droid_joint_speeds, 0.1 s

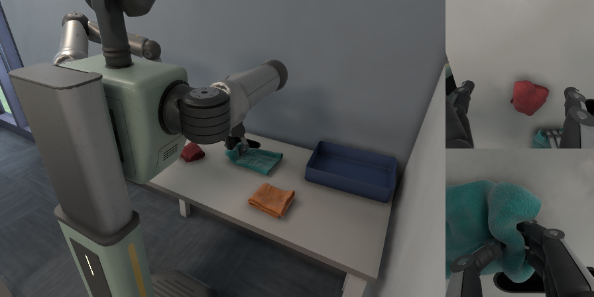R joints 92 7 -115 74 -68 8 68, 569 -39 22, 0 -3 -100, 0 100 -3, 10, tips 0 -25 144, 23 -3 145, 0 3 146, -23 -2 144. L joints 122 50 -126 126 -70 10 -23, 433 257 155, 0 0 -100, 100 -7 0, 126, tips 0 76 145, 23 -103 129, 0 -74 147, -23 -100 132. Torso joints 678. Base. Camera -426 -589 726, 73 45 -52, 52 -85 -1

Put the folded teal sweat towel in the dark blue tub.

[0.00, 0.00, 0.00, 0.00, 0.00, 0.00, 0.00, 1.00, 0.000, 0.000, 0.000, 0.000, 0.000, 0.000, 0.000, 0.000, 0.000, 0.000, 0.000, 0.000, 0.00, 0.00, 0.00, 0.00, 0.00, 0.00, 0.00, 0.00, 0.000, 0.000, 0.000, 0.000, 0.000, 0.000, 0.000, 0.000, 0.000, 0.000, 0.000, 0.000, 0.000, 0.000, 0.000, 0.00]
